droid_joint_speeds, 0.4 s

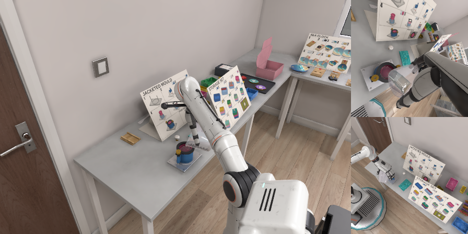R joints 30 -1 79 -58 104 -8, 425 -312 175, -33 4 -94, 45 -87 -19, 116, tips 21 -6 178, 29 138 179, 6 125 179, -17 129 173, -39 131 153. Torso joints 168. Base. Camera -30 474 879, 50 -66 -56, -80 -61 1

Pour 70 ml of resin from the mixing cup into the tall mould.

[0.00, 0.01, -0.01, 0.00, 0.01, -0.01, 0.26, 0.000, 0.000, 0.000, 0.000, 0.000, 0.000, 0.000, 0.000, 0.000, 0.000, 0.000, 0.000, 0.000, 0.000, 0.000, 0.000, 0.000, 0.000, 0.000]
